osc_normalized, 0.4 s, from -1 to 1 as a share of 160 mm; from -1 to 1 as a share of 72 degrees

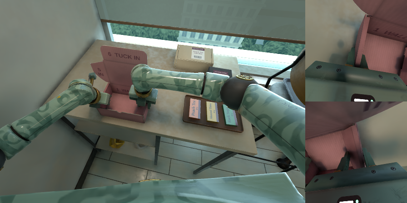R 469 11 45, 11 3 -99, -27 -96 -6, 39. L 521 200 28, 45 -12 -89, -26 -96 -1, 9. Base. Camera 113 -5 583, 57 -4 -82, -7 -100 0

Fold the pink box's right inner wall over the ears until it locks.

[0.005, -0.044, -0.055, -0.069, -0.105, -0.005, 0.56, 0.000, 0.000, 0.000, 0.000, 0.000, 0.000, 0.91, 0.000, 0.000, 0.000]
